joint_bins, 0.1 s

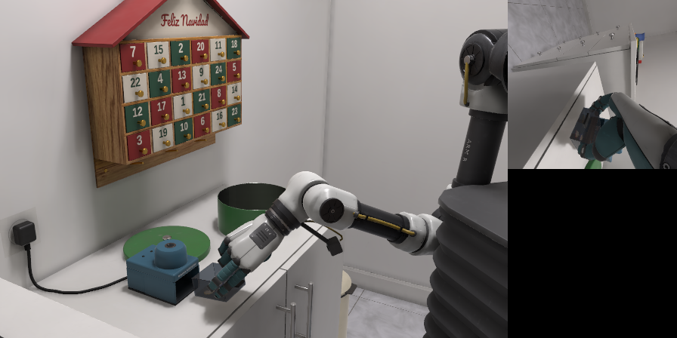R joints 1 0 114 3 -62 -58, 484 -255 48, 43 -47 -78, 72 69 -2, 63, tips 15 8 125, 23 86 126, 7 86 125, -11 43 56, -22 42 51. Torso joints 362. Camera 649 506 515, -26 -92 -30, -96 27 1

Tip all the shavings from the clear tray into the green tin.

124 141 138 132 118 139 129 128 128 128 128 128 128 128 128 128 128 128 128 128 128 128 128
